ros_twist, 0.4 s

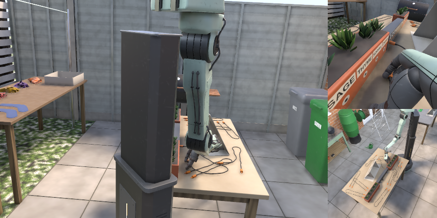R 400 403 19, -38 23 -90, 52 85 1, 45, tips 20 12 147, 19 100 148, 8 52 90, -13 49 80. Base. Camera -527 -732 803, 52 80 -30, 84 -53 5

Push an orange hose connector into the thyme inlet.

twist: {linear: {x: 0.028, y: 0.001, z: 0.040}, angular: {x: -0.03, y: -0.02, z: -0.10}}
gripper: {position: 0.046}
thumb: {thumb_x: 0.000, thumb_y: 0.000, thumb_z: 0.000}
index: {index_x: 0.000, index_y: 0.000, index_z: 0.000}
middle: {middle_x: 0.000, middle_y: 0.000, middle_z: 0.000}
ring: {ring_x: 0.000, ring_y: 0.000, ring_z: 0.000}
cmd_vel: {linear: {x: 0.000, y: 0.000}, angular: {z: 0.000}}
